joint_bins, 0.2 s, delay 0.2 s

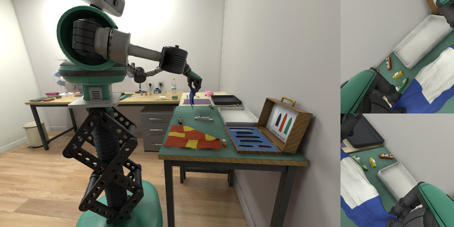R joints 78 2 -84 78 37 -85 79, 533 116 174, 2 -1 -100, 100 -6 2, 0, tips 20 36 123, 24 48 125, 5 40 122, -10 43 56, -22 42 51. L joints 44 42 -23 81 62 -73 -20, 593 303 175, 1 -1 -100, -85 52 -1, 0, tips 16 -34 123, 23 -47 125, 6 -47 122, -10 -43 56, -22 -42 51. Torso joints 314. Base. Camera 149 -812 347, 21 93 -30, 97 -23 -4

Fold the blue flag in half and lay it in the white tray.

128 126 128 125 128 129 127 0 128 128 128 128 128 128 128 128 128 128 128 128 128 128 128 129 127 128 125 129 128 126 0 128 128 128 128 128 128 128 128 128 128 128 128 128 128 128 128 130 131 126
